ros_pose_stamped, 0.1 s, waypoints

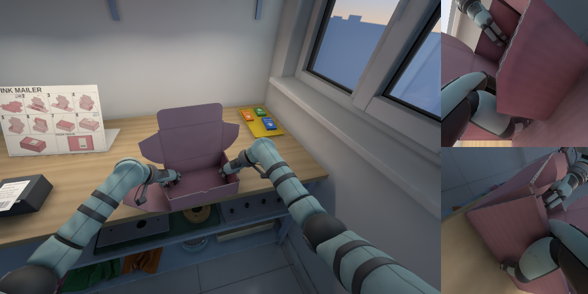R 623 -108 819, 40 4 -92, -13 99 -1, 8, tips 14 29 103, 18 50 104, 3 51 104. L 599 116 821, 31 5 -95, -35 93 -7, 15, tips 14 -26 103, 17 -53 104, 5 -53 104. Base. Head -7 33. Camera 149 -10 1378, 75 -10 -65, -12 -99 2
right_pose: {position: {x: 0.6232, y: -0.1084, z: 0.8186}, orientation: {x: -0.065, y: 0.977, z: 0.009, w: 0.203}}
right_gripper: {position: 0.0082}
right_thumb: {thumb_x: 0.0138, thumb_y: 0.0294, thumb_z: 0.1032}
right_index: {index_x: 0.0182, index_y: 0.0496, index_z: 0.1040}
right_middle: {middle_x: 0.0031, middle_y: 0.0508, middle_z: 0.1037}
left_pose: {position: {x: 0.5992, y: 0.1163, z: 0.8210}, orientation: {x: -0.183, y: 0.970, z: -0.004, w: 0.160}}
left_gripper: {position: 0.0146}
left_thumb: {thumb_x: 0.0139, thumb_y: -0.0262, thumb_z: 0.1028}
left_index: {index_x: 0.0166, index_y: -0.0533, index_z: 0.1043}
left_middle: {middle_x: 0.0047, middle_y: -0.0535, middle_z: 0.1042}
base: {forward: 0.0000, left: 0.0000, turn_left: 0.000}
head: {pan: -0.122, tilt: 0.577}

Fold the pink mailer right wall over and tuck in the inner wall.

right_pose: {position: {x: 0.6229, y: -0.1083, z: 0.8176}, orientation: {x: -0.067, y: 0.976, z: 0.015, w: 0.206}}
right_gripper: {position: 0.0000}
right_thumb: {thumb_x: 0.0167, thumb_y: 0.0571, thumb_z: 0.0891}
right_index: {index_x: 0.0166, index_y: 0.0327, index_z: 0.0956}
right_middle: {middle_x: 0.0036, middle_y: 0.0426, middle_z: 0.0996}
left_pose: {position: {x: 0.5992, y: 0.1158, z: 0.8223}, orientation: {x: -0.183, y: 0.970, z: 0.000, w: 0.158}}
left_gripper: {position: 0.0271}
left_thumb: {thumb_x: 0.0119, thumb_y: -0.0152, thumb_z: 0.1048}
left_index: {index_x: 0.0177, index_y: -0.0563, index_z: 0.1053}
left_middle: {middle_x: 0.0037, middle_y: -0.0565, middle_z: 0.1052}
base: {forward: 0.0001, left: -0.0002, turn_left: 0.000}
